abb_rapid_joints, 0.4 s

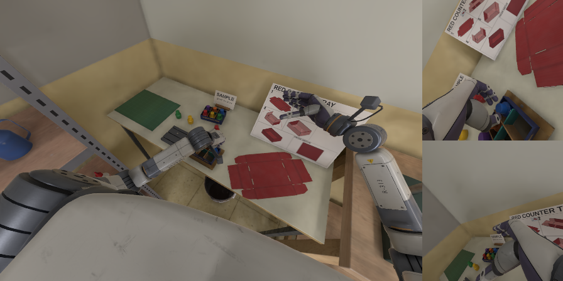R joints 31 40 -27 111 -105 38 -123, 572 -81 346, 3 96 -29, 100 -1 8, 96, tips 15 -12 123, 21 106 124, 4 106 125, -13 107 122, -28 104 102. L joints 12 28 -34 117 11 -75 9, 491 146 75, 13 21 -97, -87 49 -2, 23, tips 15 -27 124, 24 -66 125, 6 -66 125, -10 -42 56, -22 -42 51. Torso joints 771. Base. Camera 118 26 673, 54 20 -81, 35 -94 0
T_ROB_R: MoveAbsJ [30.8,40.4,-26.9,111.0,-105.2,37.6,-123.3], vmax, fine, tool0;
T_ROB_R: g_MoveTo 96.0;
T_ROB_R: Set_thumb [14.9,-12.0,123.1];
T_ROB_R: Set_index [21.1,105.6,124.2];
T_ROB_R: Set_middle [3.9,106.3,125.3];
T_ROB_R: Set_ring [-12.6,106.7,121.6];
T_ROB_R: Set_little [-28.1,104.4,102.2];
T_ROB_L: MoveAbsJ [12.3,27.9,-33.8,117.4,10.9,-74.7,9.1], vmax, fine, tool0;
T_ROB_L: g_MoveTo 23.4;
T_ROB_L: Set_thumb [14.8,-27.4,124.0];
T_ROB_L: Set_index [24.4,-65.8,125.0];
T_ROB_L: Set_middle [6.3,-65.7,125.2];
T_ROB_L: Set_ring [-9.8,-41.8,56.3];
T_ROB_L: Set_little [-21.9,-41.5,50.6];
Set_torso [771.5];
Set_base [0.0,0.0,0.0];

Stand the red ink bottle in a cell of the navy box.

T_ROB_L: MoveAbsJ [24.7,28.1,-32.2,105.2,23.5,-71.9,-2.0], vmax, fine, tool0;
T_ROB_L: g_MoveTo 25.5;
T_ROB_L: Set_thumb [14.9,-27.1,124.0];
T_ROB_L: Set_index [23.4,-66.9,125.0];
T_ROB_L: Set_middle [6.3,-66.6,125.2];
T_ROB_L: Set_ring [-9.7,-40.7,63.7];
T_ROB_L: Set_little [-21.3,-38.8,57.6];
Set_base [0.0,0.2,0.0];
